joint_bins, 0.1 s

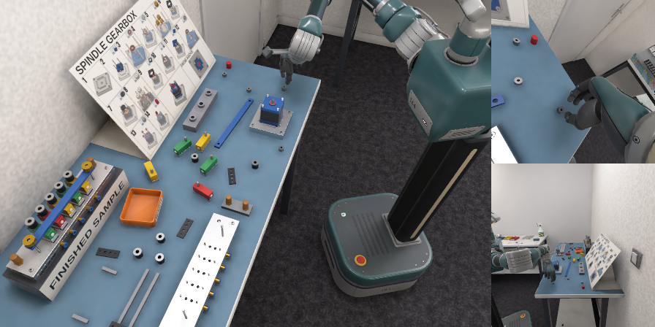R joints 122 60 -125 127 -98 108 -28, 401 -295 54, -1 2 -100, -4 -100 -2, 22, tips 15 29 124, 23 65 125, 6 66 125, -10 40 65, -21 39 59. Torso joints 602. Base. Camera 713 699 915, -11 -60 -79, -99 17 0

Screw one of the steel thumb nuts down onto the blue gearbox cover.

129 131 127 132 122 126 119 66 128 128 128 128 128 128 128 128 128 128 128 128 128 128 128 128 128 128 128
